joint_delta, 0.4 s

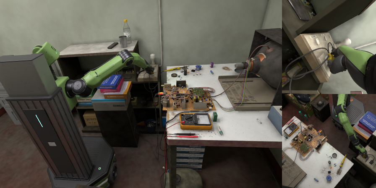R joints -48 128 73 3 102, 614 -566 678, 22 -42 -88, 96 24 13, 31, tips 22 64 110, 21 118 119, 2 103 126, -10 40 66. Torso joints 330. Camera -804 -710 1380, 83 16 -53, 12 -99 -10

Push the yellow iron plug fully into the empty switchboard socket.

R479501517465509485t504524471i501480508m502481500r500500499
